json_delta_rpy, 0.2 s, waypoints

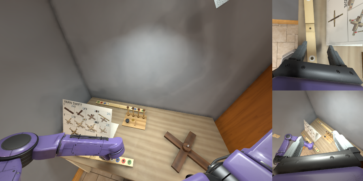R 343 -275 1607, 67 42 -61, 43 -89 -15, 94. L 395 98 888, 33 40 -85, 77 -64 0, 66. Base. Camera 132 -27 1565, 74 -24 -63, -31 -95 0

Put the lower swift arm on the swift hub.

{"right": {"position": {"x": 0.3, "y": 0.5, "z": -0.2}, "rotation": {"roll": -0.1, "pitch": 0.0, "yaw": 0.0}}, "left": {"position": {"x": -1.6, "y": 27.0, "z": -12.3}, "rotation": {"roll": 1.6, "pitch": -1.2, "yaw": 10.5}}}
